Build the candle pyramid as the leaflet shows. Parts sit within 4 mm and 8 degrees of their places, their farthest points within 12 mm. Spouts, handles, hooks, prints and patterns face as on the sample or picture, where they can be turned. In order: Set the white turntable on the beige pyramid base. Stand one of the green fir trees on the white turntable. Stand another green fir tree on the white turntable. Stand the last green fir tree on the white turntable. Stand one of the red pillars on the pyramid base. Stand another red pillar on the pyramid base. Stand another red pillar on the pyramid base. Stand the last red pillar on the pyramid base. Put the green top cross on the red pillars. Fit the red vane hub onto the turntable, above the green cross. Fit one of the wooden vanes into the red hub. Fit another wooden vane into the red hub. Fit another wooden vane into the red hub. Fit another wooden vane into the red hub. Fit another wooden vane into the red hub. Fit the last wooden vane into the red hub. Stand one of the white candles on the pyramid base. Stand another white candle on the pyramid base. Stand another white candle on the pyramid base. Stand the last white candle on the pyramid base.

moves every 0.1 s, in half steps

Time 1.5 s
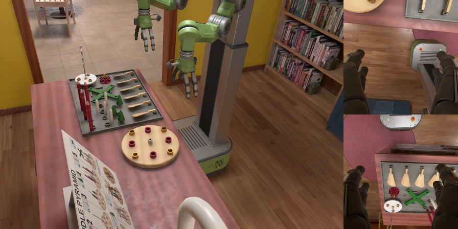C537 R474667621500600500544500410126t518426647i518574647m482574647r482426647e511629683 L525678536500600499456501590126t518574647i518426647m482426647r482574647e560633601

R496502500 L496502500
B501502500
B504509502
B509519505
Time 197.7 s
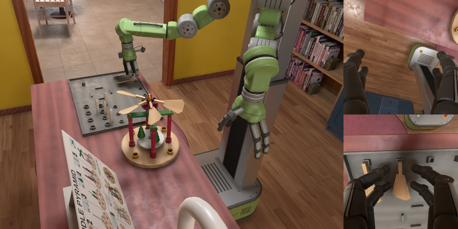C537 R458707606511599496538492408037t519474647i518527647m482526647r482474647e528637608 L564651423500600499438501578126t518574647i518426647m482426647r482574647e586613493

R506538500
R504526500
R503512499
hold
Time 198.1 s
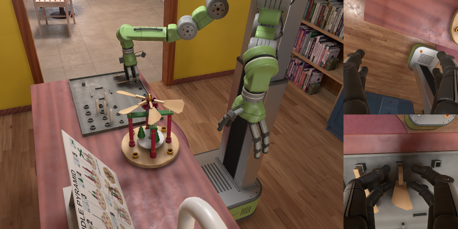C537 R458713606510599496538492408037t519474647i518527647m482526647r482474647e528639608 L564651423500600499438501578126t518574647i518426647m482426647r482574647e586613493

hold
hold
Rt500513501i500493502
hold
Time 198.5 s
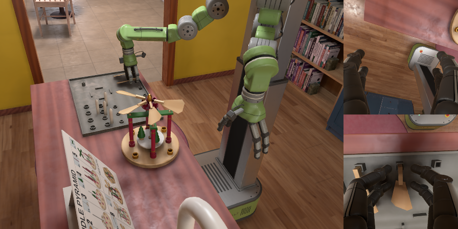C537 R458713606510599496538492408028t519481648i518524648m482526647r482474647e528639608 L564651423500600499438501578126t518574647i518426647m482426647r482574647e586613493

Rt500515500i500492501
Ri500489499
Rt500505499i500488498
Rt500506498i500490498
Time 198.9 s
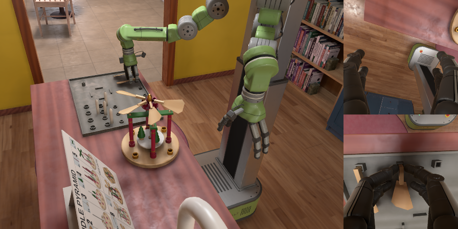C537 R458713606510599496538492408006t519490647i518512648m482526647r482474647e528639608 L564651423500600499438501578126t518574647i518426647m482426647r482574647e586613493

Rt500507497
Rt500508497i500493498
Rt500509496i500490497
Ri500487495
Rt499509496i500485494
Rt499509495
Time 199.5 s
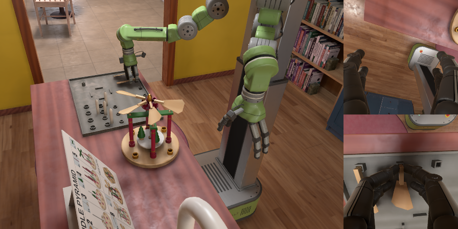C537 R458713606510599496538492408003t518492647i518511648m482526647r482474647e528639608 L564651423500600499438501578126t518574647i518426647m482426647r482574647e586613493

R502496501
R502480501500502500500
R500460500502504501500
R501436498503512499500
